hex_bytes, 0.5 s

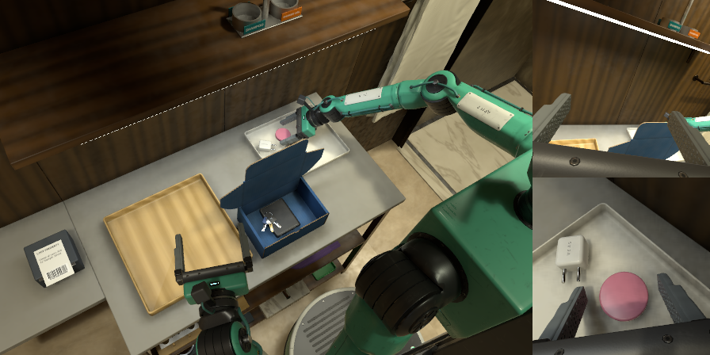R 172 1258 950, -71 70 2, 3 0 100, 80. L -41 789 337, -17 7 98, 98 -13 18, 110. Base. Camera 1286, 7 85 51, 100 -9 0

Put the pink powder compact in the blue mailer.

7F88058128008008008EB800800800800800800000800800800
